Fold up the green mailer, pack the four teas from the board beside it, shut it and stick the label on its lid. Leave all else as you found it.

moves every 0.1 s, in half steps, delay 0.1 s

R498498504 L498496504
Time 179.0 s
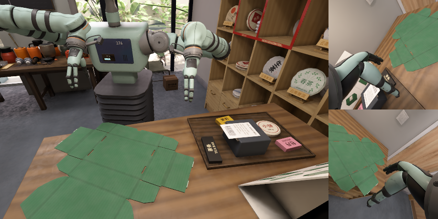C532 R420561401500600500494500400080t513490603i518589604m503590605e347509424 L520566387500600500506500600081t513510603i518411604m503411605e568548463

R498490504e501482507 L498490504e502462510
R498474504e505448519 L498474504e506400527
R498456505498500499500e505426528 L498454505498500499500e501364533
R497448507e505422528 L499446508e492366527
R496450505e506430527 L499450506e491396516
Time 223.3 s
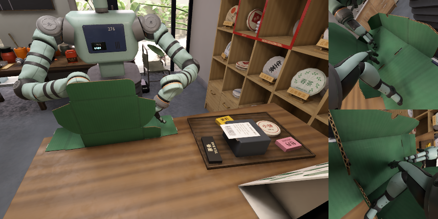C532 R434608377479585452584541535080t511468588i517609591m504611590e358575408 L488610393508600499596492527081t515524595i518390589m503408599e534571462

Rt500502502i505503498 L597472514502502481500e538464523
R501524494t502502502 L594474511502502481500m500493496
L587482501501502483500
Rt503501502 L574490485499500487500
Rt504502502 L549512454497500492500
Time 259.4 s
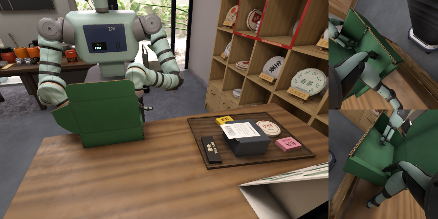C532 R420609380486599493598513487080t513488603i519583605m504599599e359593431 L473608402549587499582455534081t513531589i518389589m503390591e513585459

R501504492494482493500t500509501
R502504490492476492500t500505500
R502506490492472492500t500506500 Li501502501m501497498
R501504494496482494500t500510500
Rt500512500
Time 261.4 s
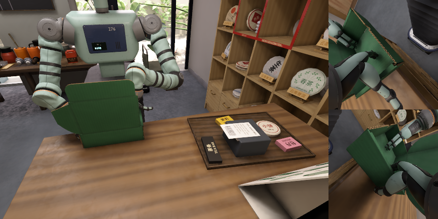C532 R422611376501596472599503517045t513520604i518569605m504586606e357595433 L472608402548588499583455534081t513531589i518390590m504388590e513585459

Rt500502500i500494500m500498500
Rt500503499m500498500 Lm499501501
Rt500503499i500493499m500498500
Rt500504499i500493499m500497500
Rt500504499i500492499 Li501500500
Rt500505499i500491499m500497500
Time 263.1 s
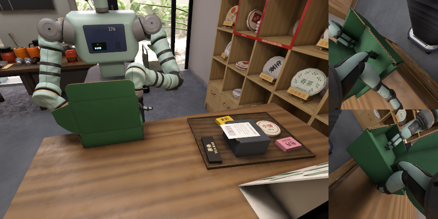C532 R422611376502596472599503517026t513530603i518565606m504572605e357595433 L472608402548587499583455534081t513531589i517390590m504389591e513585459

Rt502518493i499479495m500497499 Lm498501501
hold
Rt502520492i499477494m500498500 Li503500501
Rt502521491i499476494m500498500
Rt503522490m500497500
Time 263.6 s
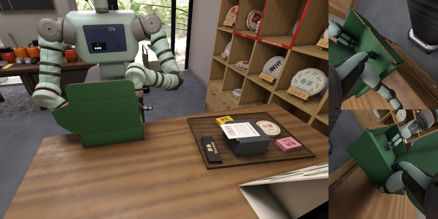C532 R422611376502596472599503517023t513530603i518564606m504569604e357595433 L472608402548587499582455534081t513531589i517390590m502390591e513585459

Rt503523489i500476493m500497500
Rt503525488i500477493m500496500 Lm501500500
Rt503525488i500479493 Lm502499499
Rt503526487i499481493m500497499 Li502499500
Rt504527486i499485494m500496499
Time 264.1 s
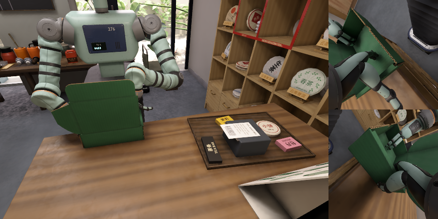C532 R421611375501596472599504517010t513535602i518551604m504565604e357595433 L472608401548587499582455534081t513531589i518391590m502390592e513585459

Rt504527485i499483494m500496499
Rt505528484i500482493 Li502498499
Rt505528483i499481492
Rt505529482m500499500
Rt505530481i498480491m500499500 Li503497498
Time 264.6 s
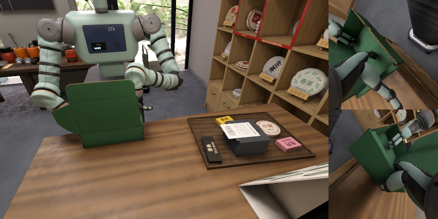C532 R421611375501596472599504516007t513536602i519552605m504560603e357594433 L472608401549587499582455534081t513531589i518391591m504389591e513585459

Ri504479491
R505500502490498498500
R505504504476498496500e506520542
R504506506466500494500
R504508506464500493500
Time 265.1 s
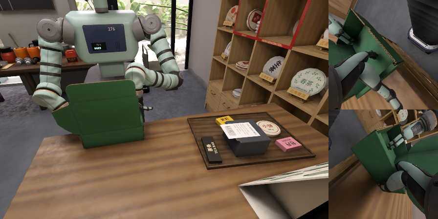C532 R421611376502594467598504517007t510536602i513552604m504559603e357596437 L472608401549587499582455534081t513531589i517390590m504389591e513585459

R502512505464500493500
R502514505466500494500
R503514503474500495500t508529482i504479490 Li504498499
R501514503486498498500
Lm500501501
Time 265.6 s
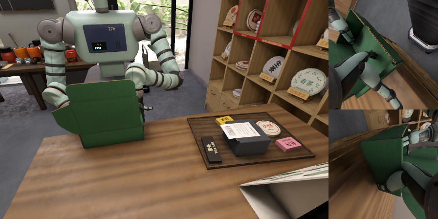C532 R421611376506579439599503514007t510535603i513550604m504559603e356601451 L473608402549587499582455535081t513531589i517389589m503389590e513585459

R500514500 Li505499499
R500514500491496496500
R500512500497496497500 L501510498504498491500i505499500
R501508498507494499500e503500493 L502506496504496491500m500501502
R504502495513494501500 L510504493
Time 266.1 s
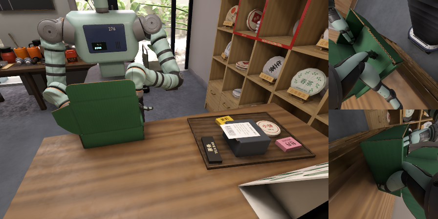C532 R421611376505579440599504514007t510535603i514550604m504559603e356601450 L473608402549587499582455535081t513531589i517390589m504389590e513585459

R505498493517494501500 L521504492m499501501
R514498493517496501500 L538506488m499502501
R526498490513498501500 L554506482e514494504
R541498485510498502500t507527484i503476489 L563506480502496495500i498504503e514494504
R555498480512498503500e524476445 L565506481i497505504e518490504
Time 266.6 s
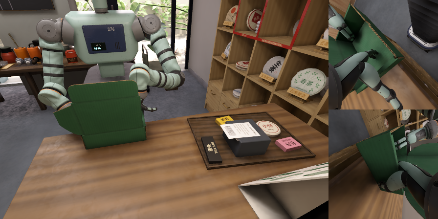C532 R422611375505588453598503517006t510537602i514553605m504559603e359599441 L477608399550587500581453535081t513531589i523386587m504388590e516584459

R560498478515498505500e524468436 L565506481i497506505m499504503e518490504
R559498476516498503500e534468438 L563504480501496492500i496506505e514490502
R559498476516498503500e532462438 L563504480i495507505m499504503
R559498476516498503500e538460443 L563506480i495508505
R559498476516498503500e543458447 L549508487i494508505
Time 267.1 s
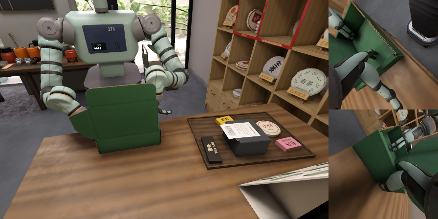C532 R437611369504594466598503519006t511538602i515553605m504559603e367590424 L493608393550587501581453536081t513531589i522386588m503389591e521582460

R560500478515498505500t505525485i501475488e540450443 L527512494i496508505
R546500485512500503500e527458457 L511514500i496506504
R524500495t505528483 Li498503502m501499500
Rt505529482i499479489 Li500499500m501498499
Li501497499m502497498
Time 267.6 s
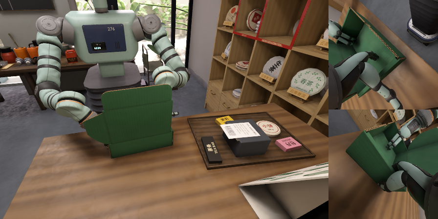C532 R450611363500598478598504520007t512535603i518551604m504559603e375580413 L501608391549587500581454537081t513531589i515396593m502393593e522581461

Rt504528483i498480490 Li502496498m502496498
Rt502514494i500490497 Li502494498m502496498
R508498501t501500500i501500500 Li503493497
R507496503t500499500i499501500m500501500 Li503493496m501497498
R505494502t500500499i500502500m500502500 Li504492495m500499499
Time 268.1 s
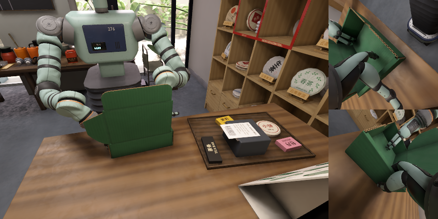C532 R450611363501598478598504520010t512532604i519550605m504559603e375580413 L501608391549587500581454537081t513531589i515395593m504389591e522581461

R504494500t500501499i500503500m500503500 Li505492495m499500500
R503494499t500501499i500504500m500504500 Li505492495m499501501
R498484505501498498500t500488499i500510500m500510501 Li505492495
R493468512t501479500i500516501m500516502 Li505491494
R490460513501498498500t501470499i500519501m500520502 Li505491494
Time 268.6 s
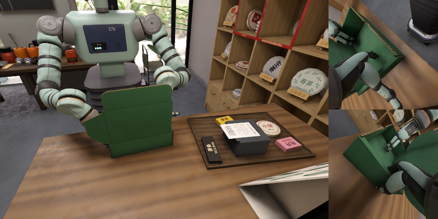C532 R451608364501598479598503521025t512524604i518558605m504566604e375579412 L502608391549587500581455537081t513531589i516393591m503389591e522581461

R490458513502498496500t501476500i499520501m500520501 Lm500501500
R490458513t500481500i499519500m500520497 Li506491493
R488460512502498496500t500485498i499519497m500519493 Li506490493
R475462507507502494500t500485495i500518494m500518490
R456462496513510495500t501484492i500515492m500514490 L496512500i507491494
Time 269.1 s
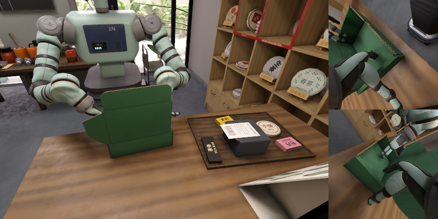C532 R448597368505598480598500522080t513491604i518588605m504596602e371578411 L502608391549587500581455537081t513531589i517390589m503390591e522581461

R445462491518514495500t499483490i500519488m500512491
R443462490520514494500t500485489i500516489 Li504500499
R443462490520512494500i500513489e462488492 Li502502501m500497501
R443462490520512494500t500495495i500507493e463488495 Li501503502
R439482484515518491500t500498497i500504494 Li501505504m501495501
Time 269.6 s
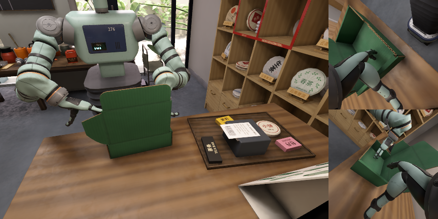C532 R433586367509600496599491509080t513470591i517608594m504611591e359575409 L501608391549587500581454537081t513531589i521383584m503392590e522581461

R431512474506526485500i500502497 Li500506505
R439526460501522483500 Li499507506m501494500
R458520447499514487500 Li498507505
R486508428500506489500 Li498508506m502493499
R513498412500496491500 Li498508506m502492498
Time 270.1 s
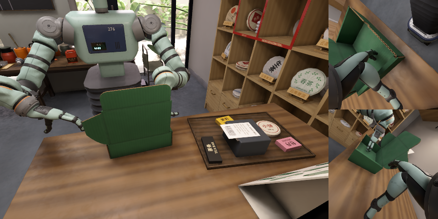C532 R419589358521598498597479492080t513469589i518610590m504611591e350578413 L501608391549587500581454538081t513531589i520386586m502392592e522581461

R538496427498490495500 Li498508505m503492497
R556498461498492499500 Li499507505m503491497
R546498499497494501500e540496494 Li498507505
R520494529 Lm502490496
R499494548498502499500 Li499507505m502490496
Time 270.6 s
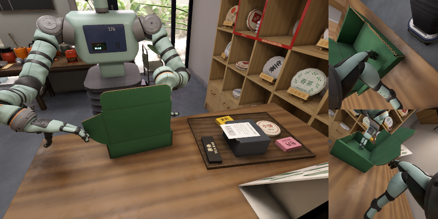C532 R427589344526597500597474498080t513469589i518610590m504611591e363571405 L501608390549587500581455537081t513531589i518389589m503392592e522581461

R491500561500504500500 Lm502490495
R497502566500510500500i501500500 Lm503489495
R513502571500514500500i502500500
R534496563500518500500i503500500 Lm503490495
R552490547502524501500e521528527
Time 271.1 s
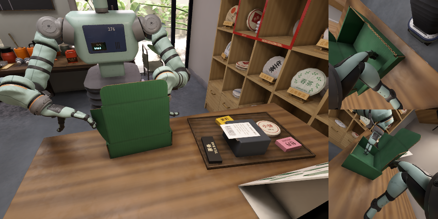C532 R428589362525597496596475488080t513469589i515609590m504611591e355581415 L501608391549587500581455538081t513531589i518390590m503390591e522581461

R563488530503526499500i505502499
R569488513501522498500 Li500506504
R569492497498520499500i504503498
R566496485500518500500i502503498
R556502477500516500500i499501499
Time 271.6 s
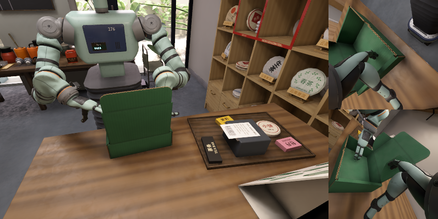C532 R443587367525597491591474467080t513469589i520610590m503609592e364586419 L501608391549587500581455538081t513531589i517390590m503388591e522581461

R543506473497514501500i498500500m500503498 Lm503492496
R532510472499510502500m500503498 Lm503493496
R526512470500508500500e512484483
R517510477m499503498e502484481
Rm499504498e500492491 Li502506505m503496498
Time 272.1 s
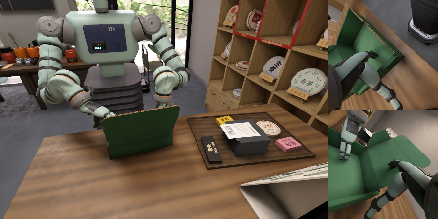C532 R455589360523597488586474457080t513469589i518611589m505609591e373583415 L501608391549587500581455538081t513531589i516390589m503386589e522581461

R492496514501502503500m498503499
R476488544502502505500 Lm503500500
R466486564503502508500m497502500 Li504506504m502501501
R461484570505502509500 Lm502503502
R461484570505502509500 Li505506504m501504503
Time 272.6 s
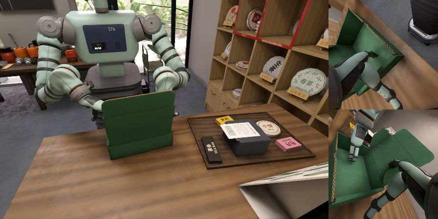C532 R451587367521597488586476455080t513469589i518611589m503612590e368585417 L501608390549587500581455538081t513531589i516390590m505383587e522581461

R462484571505500509500m499500500 Lm501504503
R473488552506500507500m500499500e482508512 Lm501505503
R490494524m501498501 Li506505504m501506504
Lm500507504
Lm500506504
